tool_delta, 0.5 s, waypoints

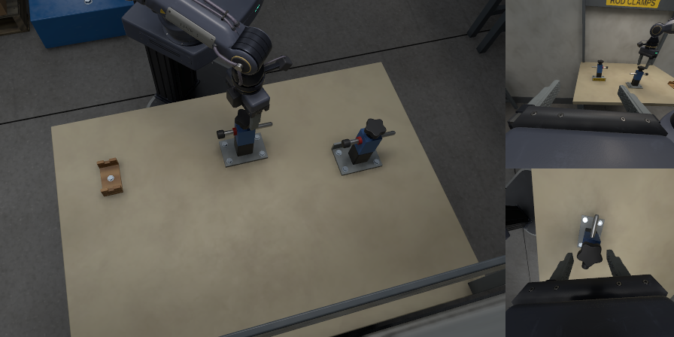R 29 887 559, 0 100 0, 53 0 -85, 63. L 292 748 1125, 24 16 -96, -97 4 -24, 110. Base. Camera 1074, 5 90 42, 100 -5 0

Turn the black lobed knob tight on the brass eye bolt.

R545450438500500500500 L500500500 B500500500
